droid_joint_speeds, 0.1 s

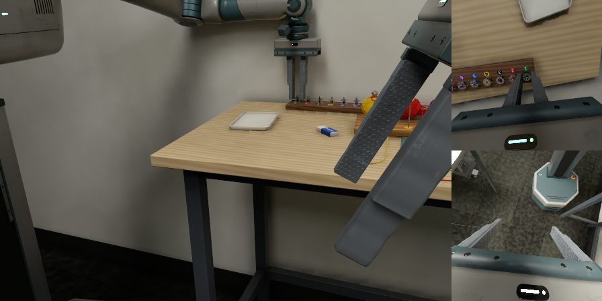R joints 88 37 -97 59 -76 108 -152, 639 -368 142, -47 2 -88, 8 100 -2, 128. L joints 52 62 -53 84 73 -90 88, 593 541 38, 0 0 -100, -95 31 0, 22. Torso joints 717. Base. Camera 593 -671 289, -18 93 -33, 98 17 -6

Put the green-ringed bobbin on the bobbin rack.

[0.00, 0.00, 0.00, 0.01, 0.00, 0.00, 0.00, 0.00, 0.07, 0.03, 0.03, 0.07, 0.04, -0.11, 0.03, 0.73, 0.001, 0.000, 0.000, 0.00]
